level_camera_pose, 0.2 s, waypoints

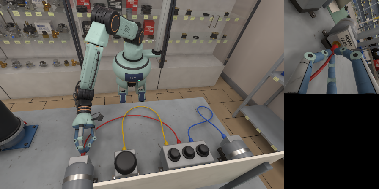R -203 568 258, 17 41 -90, -83 -43 -35, 6, tips 0 -9 146, 13 8 146, -8 5 147. Base. Camera 1480, 5 68 73, 100 -7 0
R449642315517541410417457465006t500500500i500500500m500500500 B500500500

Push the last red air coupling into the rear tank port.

R449643314517541410417457464036t500530479i464479470m535479466
